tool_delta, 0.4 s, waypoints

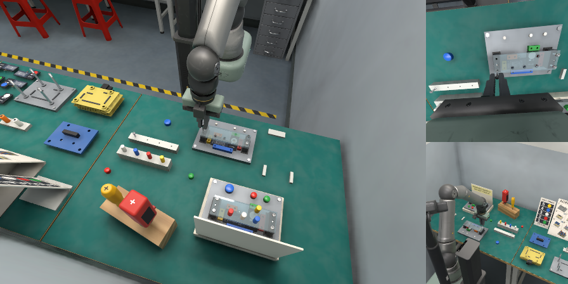R -11 516 417, 0 100 0, 96 0 -27, 8. Base. Camera 1440, 3 83 56, 100 -4 0

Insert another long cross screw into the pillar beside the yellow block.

R500500507500500500492 B500500500
